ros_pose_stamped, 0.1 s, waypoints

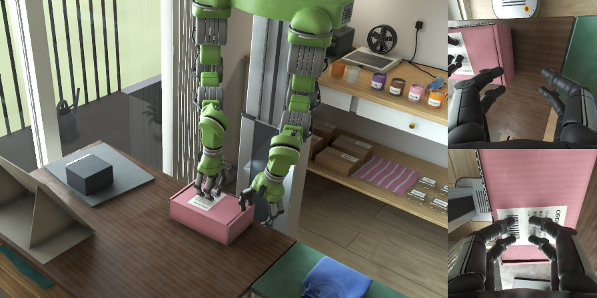R 414 91 968, 2 0 -100, 100 6 2, 21, tips 18 -19 146, 18 18 146, -18 18 146, -18 -19 146. L 448 298 1013, 0 -26 -97, 0 97 -26, 60, tips 18 38 146, 18 -38 146, -18 -38 147, -18 38 147. Base. Camera 1519 947 1968, -69 -51 -51, -61 79 5
right_pose: {position: {x: 0.4141, y: 0.0914, z: 0.9675}, orientation: {x: 0.687, y: 0.727, z: 0.007, w: 0.005}}
right_gripper: {position: 0.0211}
right_thumb: {thumb_x: 0.0182, thumb_y: -0.0189, thumb_z: 0.1464}
right_index: {index_x: 0.0184, index_y: 0.0183, index_z: 0.1458}
right_middle: {middle_x: -0.0184, middle_y: 0.0180, middle_z: 0.1458}
right_ring: {ring_x: -0.0184, ring_y: -0.0194, ring_z: 0.1463}
left_pose: {position: {x: 0.4481, y: 0.2980, z: 1.0128}, orientation: {x: -0.001, y: -0.991, z: 0.131, w: 0.000}}
left_gripper: {position: 0.0602}
left_thumb: {thumb_x: 0.0184, thumb_y: 0.0383, thumb_z: 0.1463}
left_index: {index_x: 0.0184, index_y: -0.0380, index_z: 0.1464}
left_middle: {middle_x: -0.0184, middle_y: -0.0379, middle_z: 0.1466}
left_ring: {ring_x: -0.0184, ring_y: 0.0380, ring_z: 0.1466}
base: {forward: 0.0000, left: 0.0000, turn_left: 0.000}

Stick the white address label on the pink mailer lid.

right_pose: {position: {x: 0.4157, y: 0.0910, z: 0.9718}, orientation: {x: 0.683, y: 0.730, z: 0.003, w: 0.002}}
right_gripper: {position: 0.0228}
right_thumb: {thumb_x: 0.0182, thumb_y: -0.0195, thumb_z: 0.1464}
right_index: {index_x: 0.0184, index_y: 0.0195, index_z: 0.1467}
right_middle: {middle_x: -0.0184, middle_y: 0.0199, middle_z: 0.1468}
right_ring: {ring_x: -0.0184, ring_y: -0.0190, ring_z: 0.1470}
left_pose: {position: {x: 0.4497, y: 0.2990, z: 1.0120}, orientation: {x: -0.001, y: -0.991, z: 0.131, w: 0.001}}
left_thumb: {thumb_x: 0.0184, thumb_y: 0.0384, thumb_z: 0.1463}
left_index: {index_x: 0.0184, index_y: -0.0376, index_z: 0.1463}
left_middle: {middle_x: -0.0184, middle_y: -0.0384, middle_z: 0.1466}
left_ring: {ring_x: -0.0184, ring_y: 0.0383, ring_z: 0.1466}
base: {forward: -0.0002, left: 0.0002, turn_left: 0.000}
